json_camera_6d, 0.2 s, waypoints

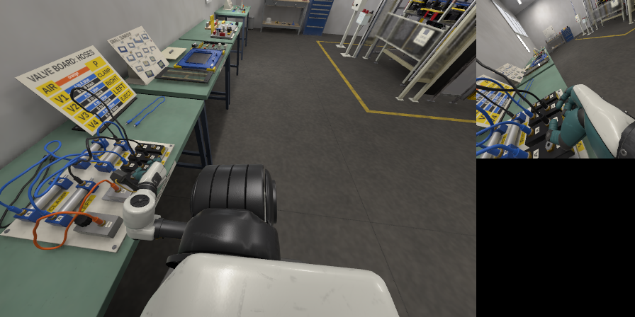R -352 27 604, -76 -19 62, 60 -59 54, 12, tips 18 28 106, 17 66 108, 6 43 74, -10 40 66, -21 39 60. Base. Head -85 49. Camera 577, 4 -65 -76
{"arm": {"position": [-0.352, 0.027, 0.604], "rotation": [-0.262, -0.785, -0.562, 0.598, -0.589, 0.543], "gripper": 0.012, "thumb": [0.018, 0.028, 0.106], "index": [0.017, 0.066, 0.108], "middle": [0.006, 0.043, 0.074], "ring": [-0.010, 0.040, 0.066], "little": [-0.021, 0.039, 0.060]}, "base": [0.000, 0.000, 0.000], "head": [-1.482, 0.853]}

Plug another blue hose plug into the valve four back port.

{"arm": {"position": [-0.348, 0.019, 0.591], "rotation": [-0.262, -0.785, -0.562, 0.599, -0.589, 0.543], "gripper": 0.036, "thumb": [0.016, 0.011, 0.115], "index": [0.015, 0.087, 0.121], "middle": [0.006, 0.043, 0.074], "ring": [-0.010, 0.040, 0.066], "little": [-0.022, 0.040, 0.058]}, "base": [0.000, 0.001, 0.000], "head": [-1.481, 0.853]}
